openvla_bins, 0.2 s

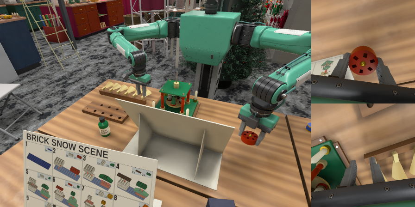R -78 -58 977, 5 80 60, -83 -31 47, 28. L 356 128 656, 3 82 57, 65 42 -63, 54. Base. Camera 606, -3 -82 -57

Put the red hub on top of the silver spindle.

127 124 152 116 104 120 64 104 95 146 127 130 129 103 128 128 128
